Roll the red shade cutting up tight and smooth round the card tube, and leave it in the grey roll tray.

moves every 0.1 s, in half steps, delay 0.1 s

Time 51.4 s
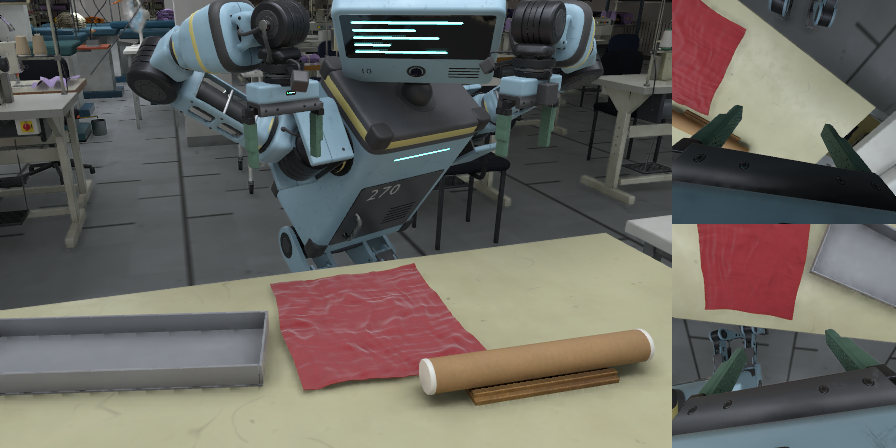C522 R479565481500600500419500442110e418533523 L587566501500600500581500559110e628534561

hold
B501498496
B503494485
B506488470
B509482455
B511477444
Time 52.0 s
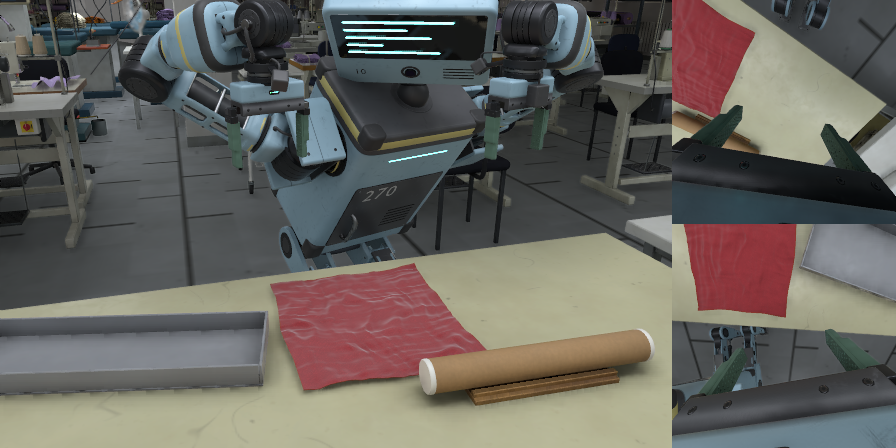C522 R472565481500600499416499446110e414533525 L581566496500600500584500555110e625534554

B512473435
B513471431
B513471430
B513472432
B512474437
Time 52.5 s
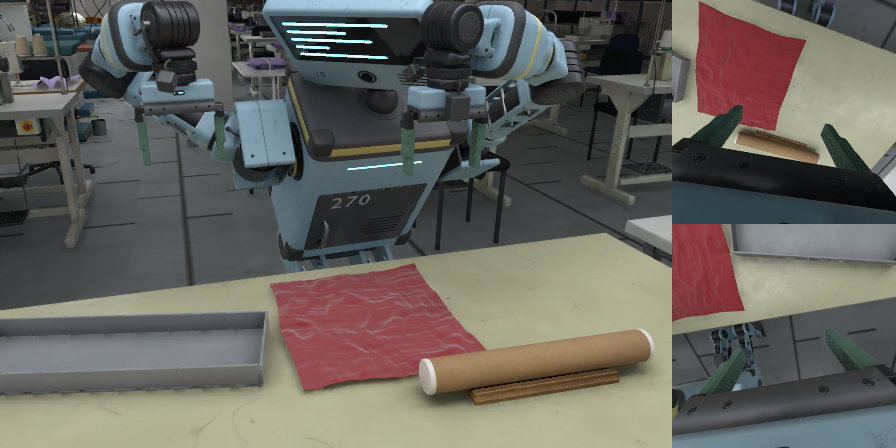C522 R432566484500600500405500470110e390533541 L541566469500600500595500530110e602534517

B510478445
B508483457
B506488471
B503494487
hold
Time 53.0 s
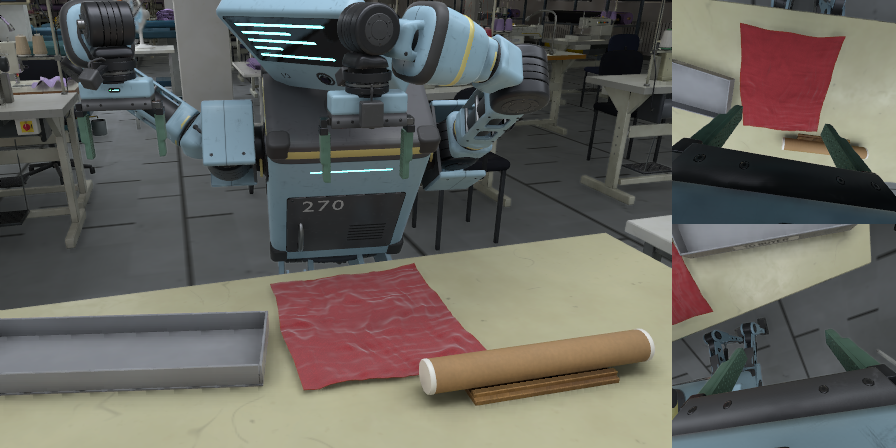C522 R408566492500600500401500487110e375533557 L513566459501600500599499514110e578534493

hold
hold
hold
hold
hold
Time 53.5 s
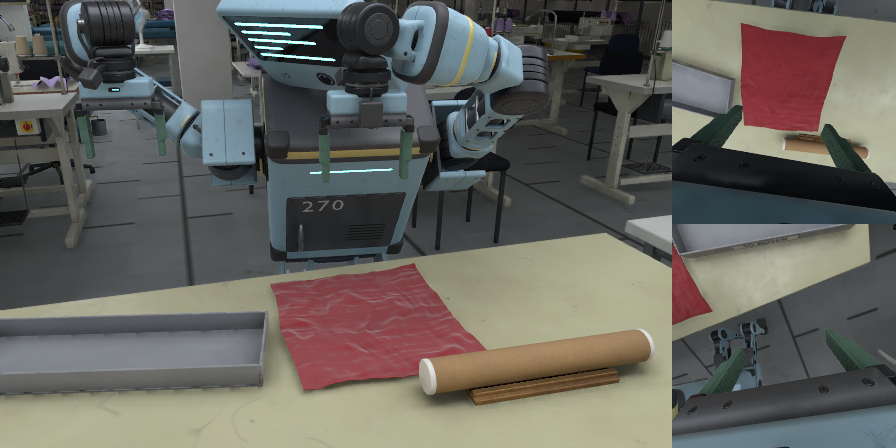C522 R408565492500600500401500487110e374533557 L513566459500600500599500514110e578534493

hold
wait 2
R497502499498498497500
R493504497497496492500
R492504495498494489500
R491506494497492488500
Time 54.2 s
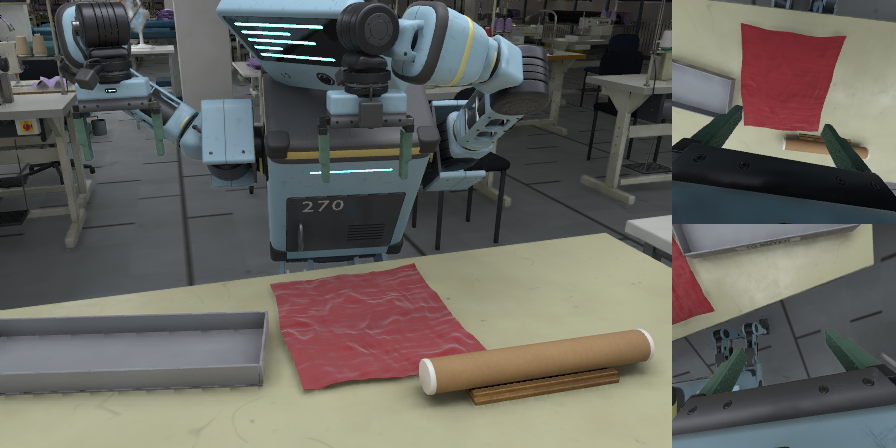C522 R408566492503600499401502485110e373535557 L513566459500600500599500514110e578534493

R491508494495490484500
R492510491494488483500e471556488
R493512485493484481500e470562479
R495514482493480481500e472564475
R502514480492478479500e474568467
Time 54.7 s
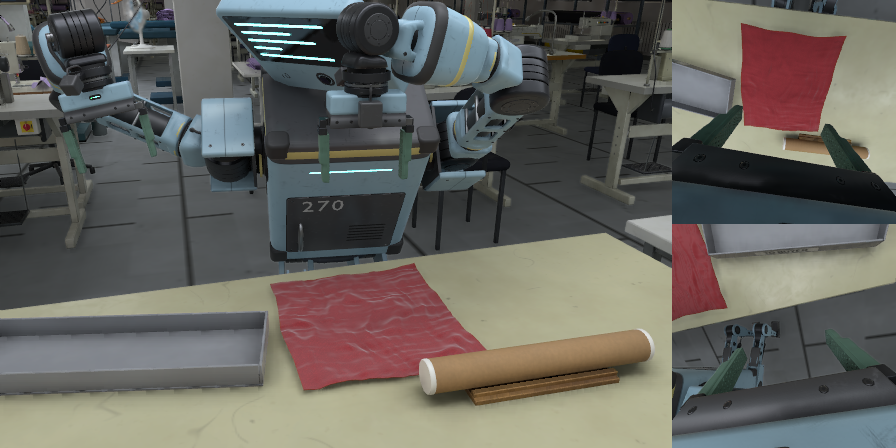C522 R405569488520598494406518472110e366548554 L513566459500600500599500514110e578534493

R507514474492474479500e478568457
R513514468490472480500e483566447
R521512466488468481500e489562438
R531508464488464484500e494560428
R539502461489462486500e504550420
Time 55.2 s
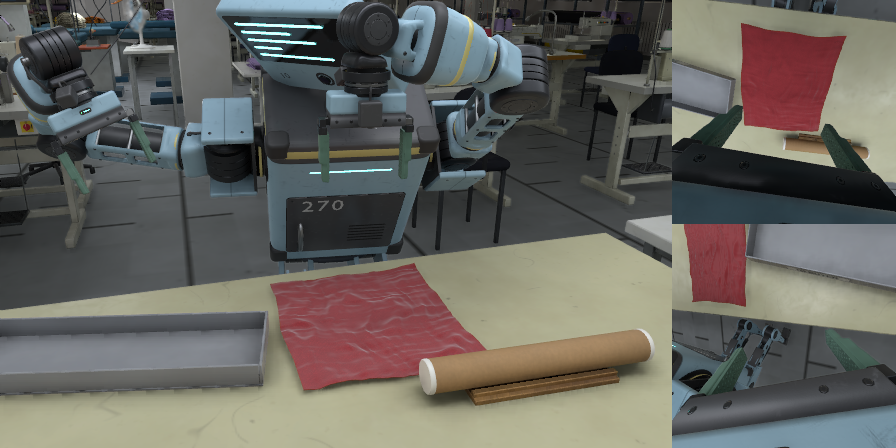C522 R408572481539592494420530448110e361566541 L513566459500600500599500514110e578534493

R547496458487460487500e513542412
R554492459485458491500e519530410 Le500500500
R562486463483456496500e527514407
R570480465484454501500e536500404 Le498498501
R577486468486456504500e541488408
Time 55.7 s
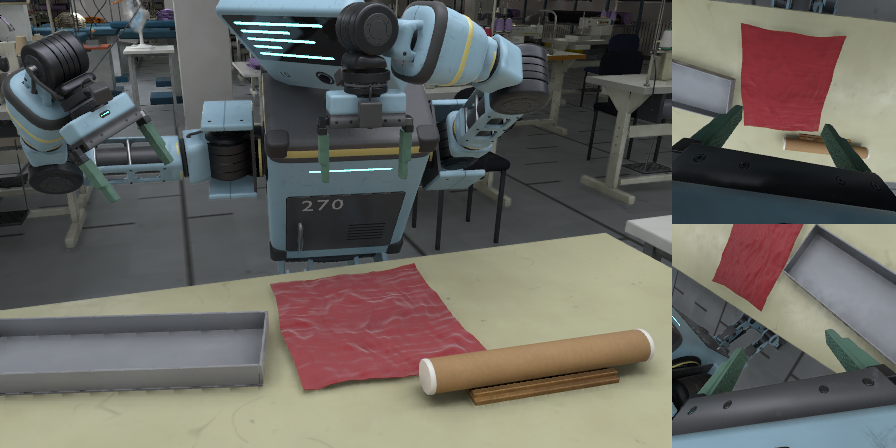C522 R422571470548588499450527418110e365576517 L513566459500600500599500514110e578533493

R579492471485456510500e545480415
R580496477486456516500e550468421
R579502483488460519500e552460432 Le500496500
R572506487488462522500e552458444
R565508490489466524500e553458450
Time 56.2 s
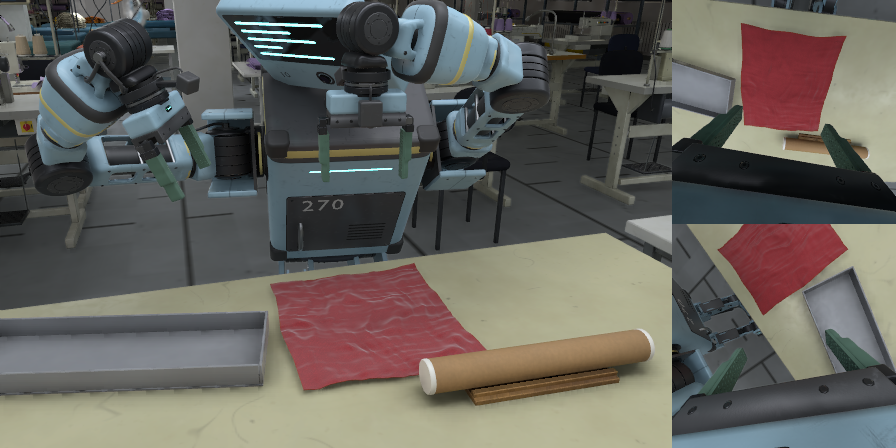C522 R446569463534594507489511401110e378569494 L513566459500600500599500514110e578533493

R558506494489470524500e550458459
R550506497490472521500e546458468
R542504499491476520500e540460477
R534504497491480520500e537460484
R528502499492484517500e532468487
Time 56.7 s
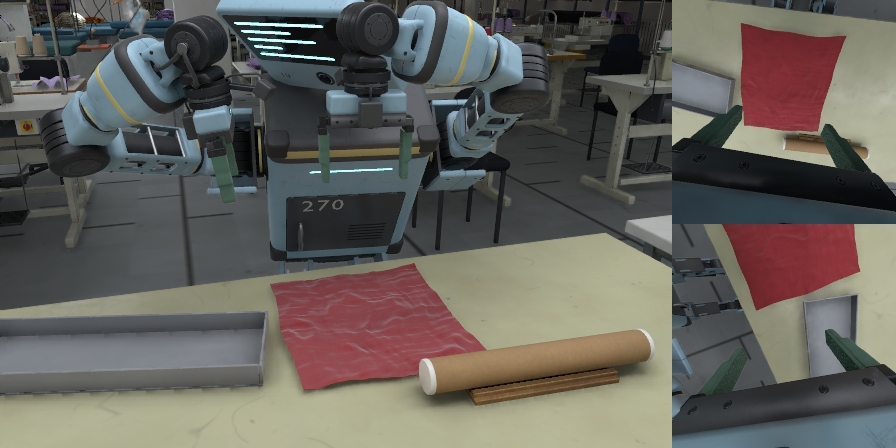C522 R460570461511599504515502401110e392557483 L513566459500600500599500514110e578533493

R522502501494488513500e525474491
R514502500496490509500e518478495
R509502499497494507500
hold
hold
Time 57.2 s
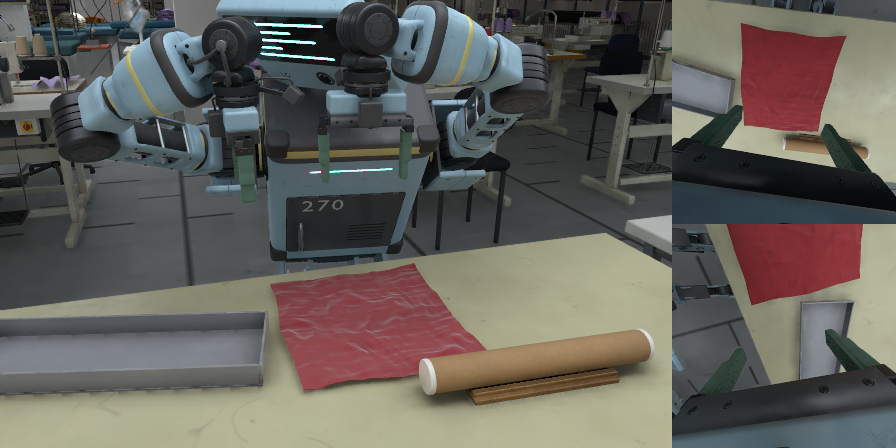C522 R465571461500600500524500403110e398550481 L513566459500600500599500514110e578533493

hold
R506514510500500500460 L510504494500492500462
R514532522500500500460 L521508484500484500500
R524554534500500500460 L532514475500476500500
R531570545500500500460 L540518470500468500500
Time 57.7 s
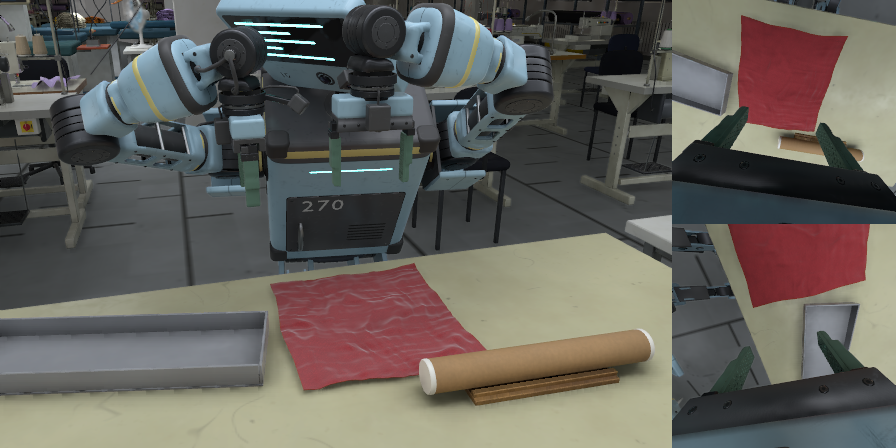C522 R467576464500600500524500403082e398551481 L516568456500600500598500522088e579534493

R534578550500500500460 L543520468500466500500
R535580549502500499465e507520489 L545522467500464500500
R534582550 L547522466500464500500
R531580549 L547520466500464500500
R523582544 L545520467500464500500
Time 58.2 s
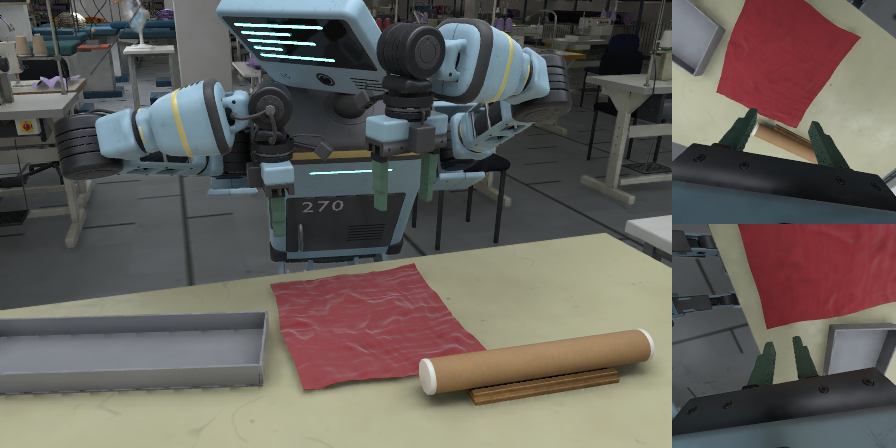C522 R475596476500600500524500403025e400558477 L527573448500600500587500550072e586537492

R513582539 L545520467500464500500
R505566530e505524492 L545520467498464501500
R499546517 L545520467498464501500
R498524508 L546520468500464500500
L545522467500464500500
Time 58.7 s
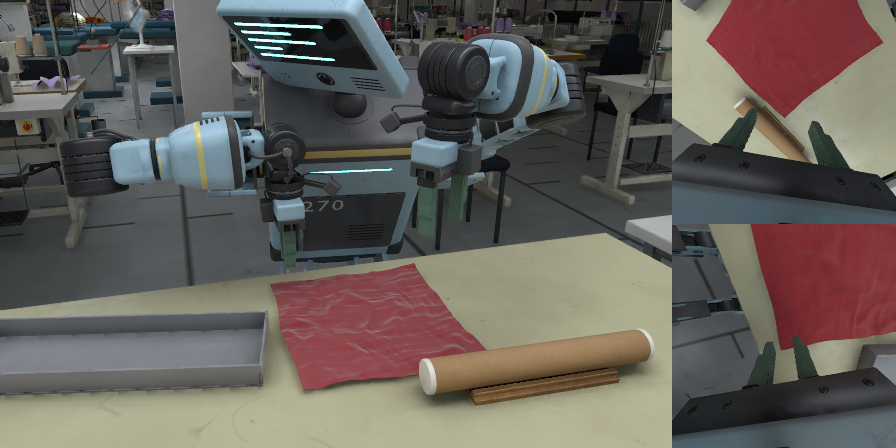C522 R478615486500600500525500403025e402565474 L541579438500600500561500579072e592540492

L545522467499464498500
L545520467499466498500
L545520467500466500500
L545520467500464500500
L547520466500464500500
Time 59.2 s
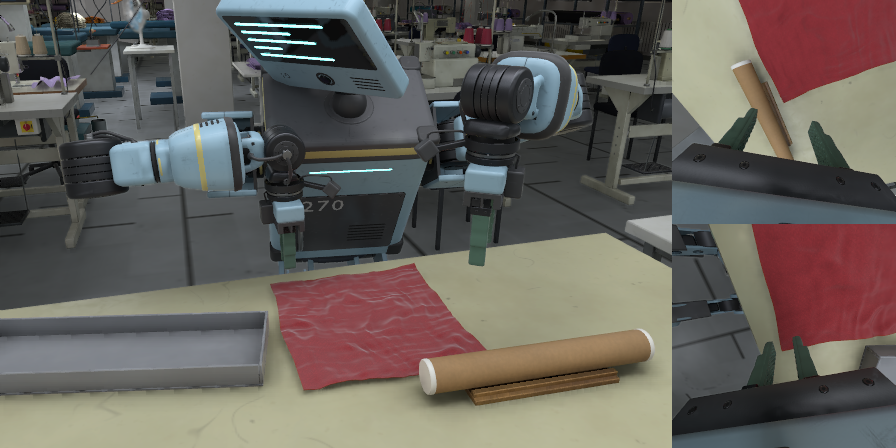C522 R478616486500600500525500403025e402566474 L552584430500600500535500594072e596544492

L547520466500464500500
L545520467500464500500
L543522468500464500500e495506496
L543522468498466501500e496508493
L542518469497468499500
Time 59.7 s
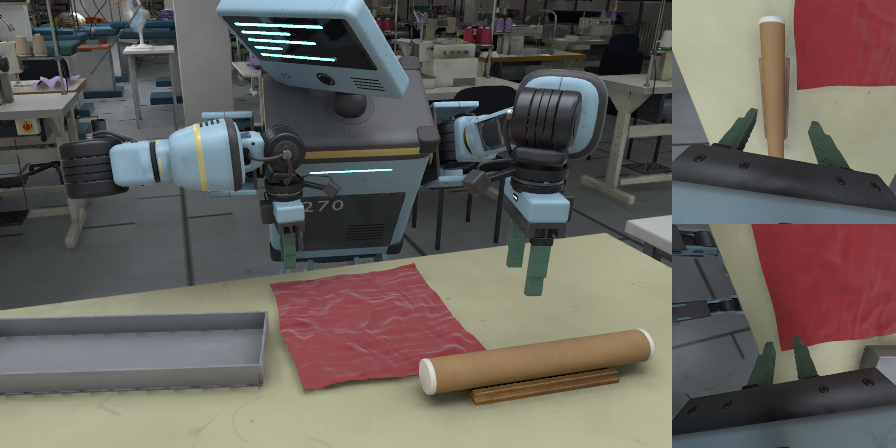C522 R478616486500600500525500403025e402566474 L565590421500600501500499600072e596547490

L536516475499472498500
L524510482500480500500
L511506491
L502502496500498500500
hold
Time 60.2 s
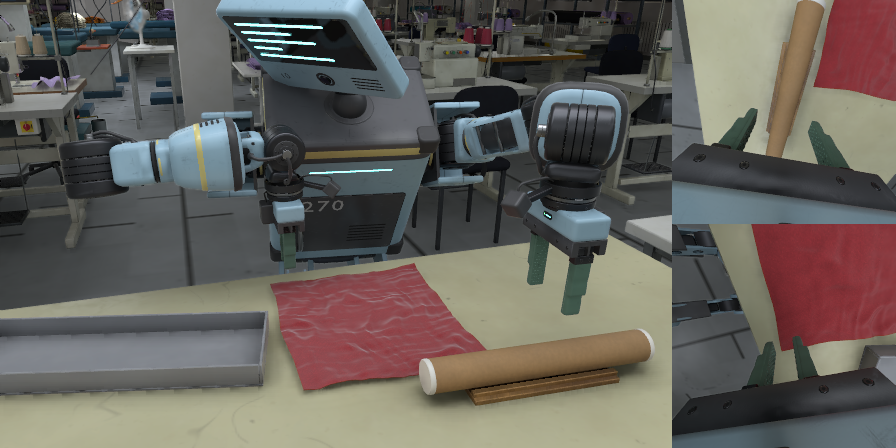C522 R478616486500600500525500403025e402566474 L573594415500600500479500598072e594551488

hold
L499514503
L500534504
L500556507
L498570508
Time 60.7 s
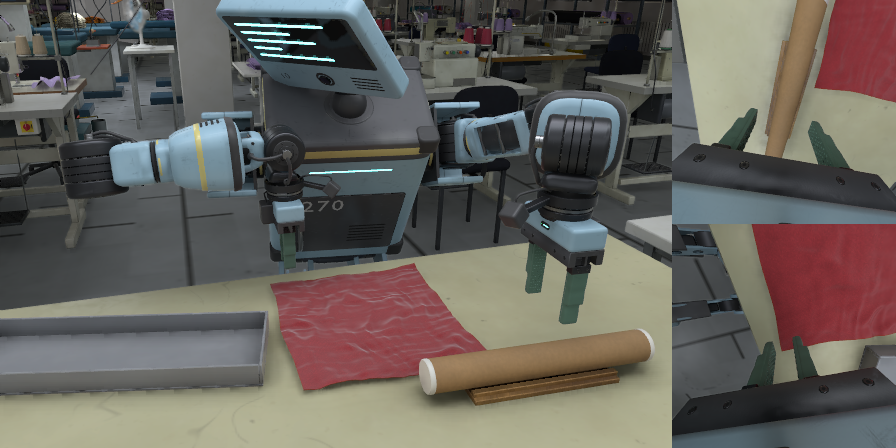C522 R478616486500600500525500403025e402566474 L573599416500600500479500598072e596552488

L500578507
L500576504500498500500
L499564503
L500546500
L499534498
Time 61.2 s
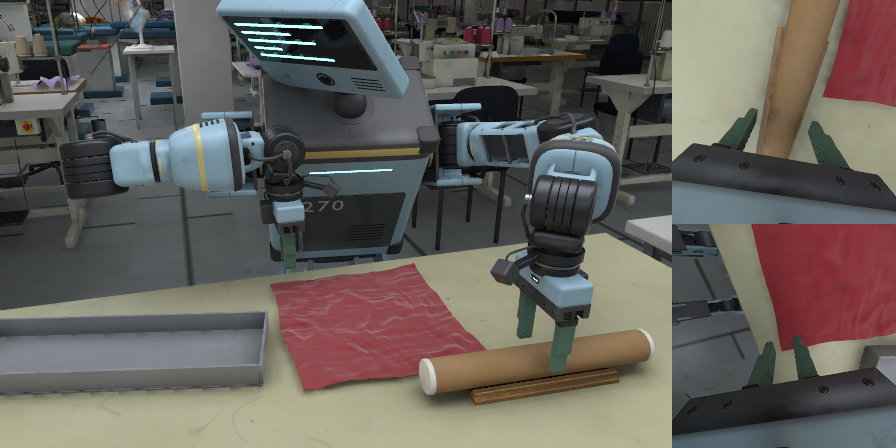C522 R478616486500600500525500403025e402566474 L573618417500600500478500598072e602560488

L500526500
L500514500
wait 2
L500500500
L500500500500500500466
hold
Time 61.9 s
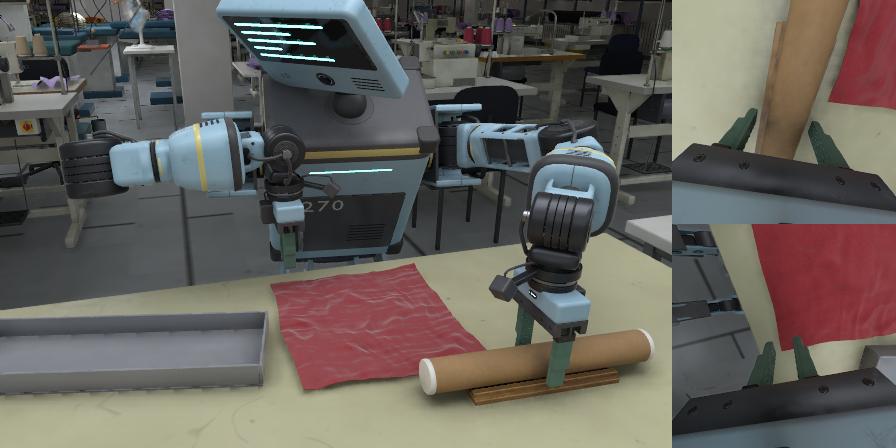C522 R478616486500600500525500403025e402566474 L573623417500600500478500598072e602563488

hold
hold
hold
hold
L500496500
L500480500
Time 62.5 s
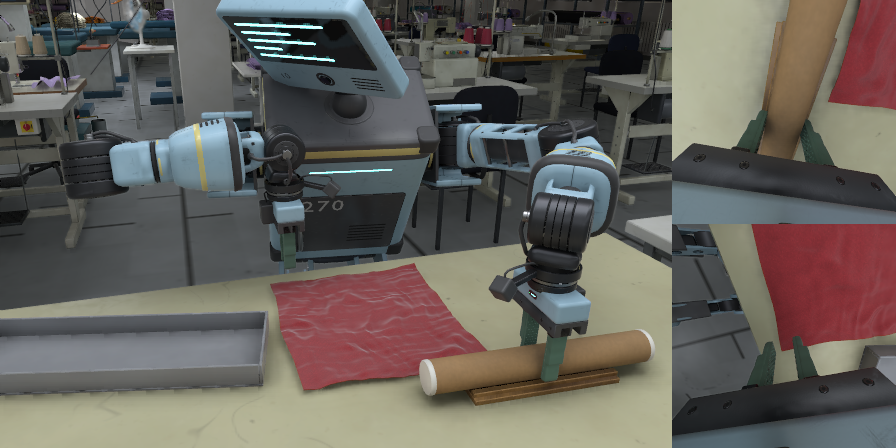C522 R478616486500600500525500403025e402566474 L573623417500600500478500598046e602563488

L498458501
L488436507
L474426519e495456510
L451450538e499460510
L432480553e505472511
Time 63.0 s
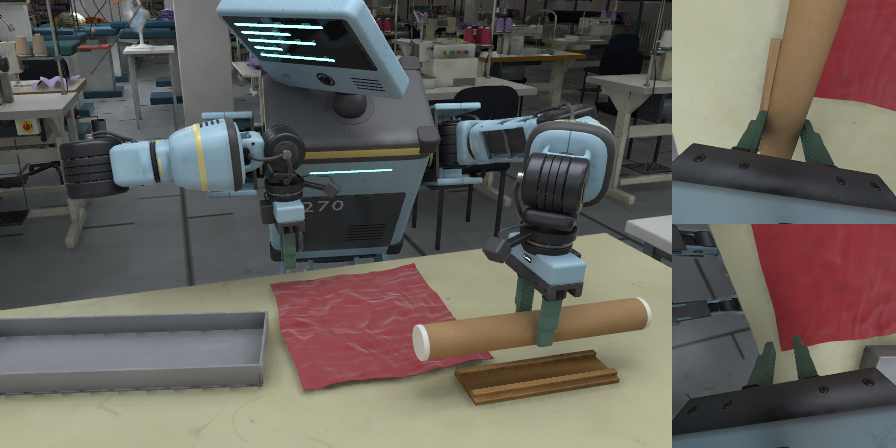C522 R478616486500600500525500403025e402566474 L570610419500600500478500597046e601556489

L423498558
L420502558500498500500
L420502558
L421502559
L420504560
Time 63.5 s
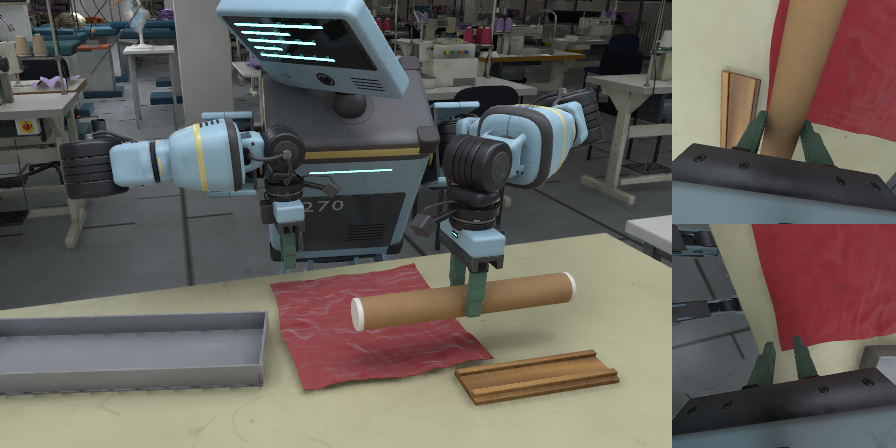C522 R478616486500600500525500403025e402566474 L547608436500600499477501597046e601550491

L420504560501498502500e471482495
L421502559
L421502559
L422502556
L427504553502498499500
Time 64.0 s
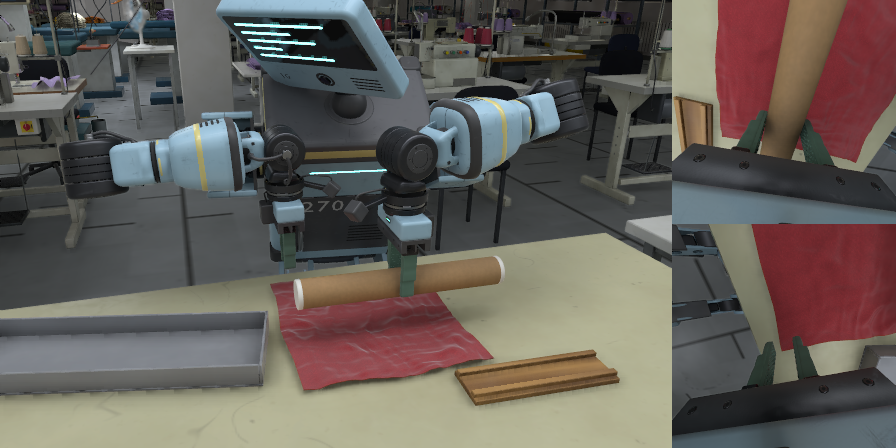C522 R478616486500600500525500403025e402566474 L525609452500600499476501597046e593546490

L441502545
L458502531
L477500517
hold
L500500500
